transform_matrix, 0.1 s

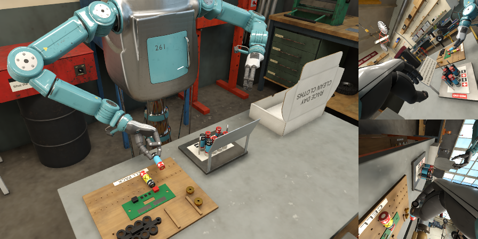R 385 -258 941, 81 -12 -58, 15 99 0, 6, tips 15 32 124, 15 62 125, 7 44 66. L 415 164 1084, 24 -31 -92, -56 73 -39, 30, tips 15 -24 124, 24 -69 125, 6 -69 125. Base. Camera 994 -622 1557, -66 51 -55, 61 79 0
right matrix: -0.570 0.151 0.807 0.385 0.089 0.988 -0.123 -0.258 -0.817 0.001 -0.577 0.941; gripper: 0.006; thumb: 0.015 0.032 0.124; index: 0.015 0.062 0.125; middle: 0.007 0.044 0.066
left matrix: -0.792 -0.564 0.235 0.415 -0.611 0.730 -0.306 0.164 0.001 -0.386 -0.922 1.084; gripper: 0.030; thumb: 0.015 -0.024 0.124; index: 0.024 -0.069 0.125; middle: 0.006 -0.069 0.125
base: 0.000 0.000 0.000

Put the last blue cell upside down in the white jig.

right matrix: -0.546 0.306 0.780 0.378 0.351 0.929 -0.118 -0.226 -0.761 0.209 -0.614 0.983; gripper: 0.000; thumb: 0.017 0.050 0.117; index: 0.019 0.044 0.118; middle: 0.007 0.044 0.063
left matrix: -0.791 -0.564 0.235 0.415 -0.611 0.730 -0.306 0.165 0.001 -0.386 -0.922 1.084
